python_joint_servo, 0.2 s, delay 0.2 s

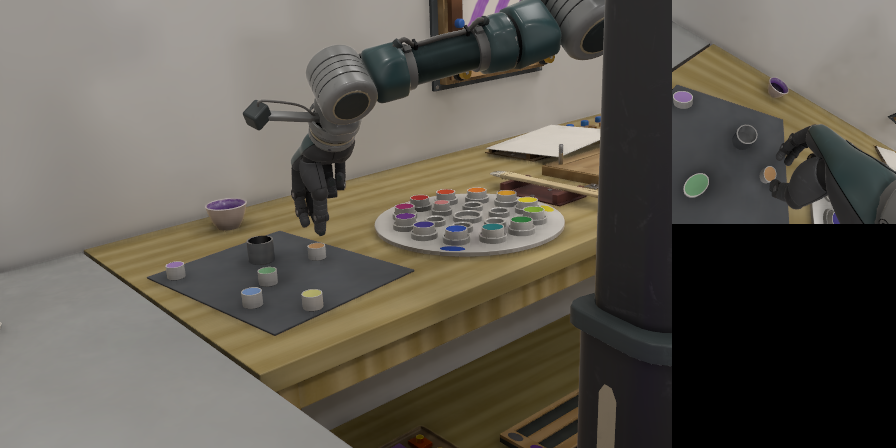R joints 40 15 -88 93 3 -81 92, 446 78 58, 0 1 -100, 100 -10 0, 27, tips 16 26 125, 24 67 125, 6 68 125, -10 40 66, -21 39 60. Torso joints 872. Base. Camera -470 439 372, 87 -37 -31, -41 -91 -7
arm.servo_j([0.692, 0.266, -1.537, 1.616, 0.055, -1.405, 1.607])
arm.gripper.move(0.027)
arm.move_thumb(0.016, 0.026, 0.125)
arm.move_index(0.024, 0.067, 0.125)
arm.move_middle(0.006, 0.068, 0.125)
arm.move_ring(-0.010, 0.040, 0.066)
arm.move_little(-0.021, 0.039, 0.060)
torso.move(0.872)
base.move(0.000, 0.000, 0.000)

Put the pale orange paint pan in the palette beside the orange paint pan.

arm.servo_j([0.681, 0.255, -1.548, 1.576, 0.040, -1.366, 1.608])
arm.move_thumb(0.015, 0.026, 0.124)
arm.move_index(0.024, 0.068, 0.125)
arm.move_little(-0.021, 0.039, 0.059)
